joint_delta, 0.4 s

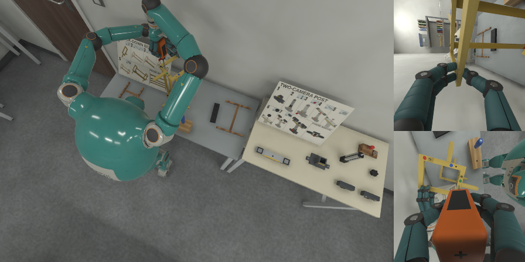R joints 141 50 -90 83 -49 100 73, 417 -58 514, -3 -1 -100, -99 17 3, 35, tips 0 -26 145, 12 26 146, -12 27 146. L joints 98 42 -90 64 2 57 83, 552 -68 344, -18 -95 -25, 4 24 -97, 4, tips 0 10 145, 12 -11 146, -12 -11 146. Torso joints 466. Base. Camera -155 -489 1295, 31 12 -94, 40 -92 1

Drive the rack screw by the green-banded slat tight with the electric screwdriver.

R503460490453502501542485t500532487i500471488m500473490 L501500498501499498501496t500468479i500524488m500527486 B500500500
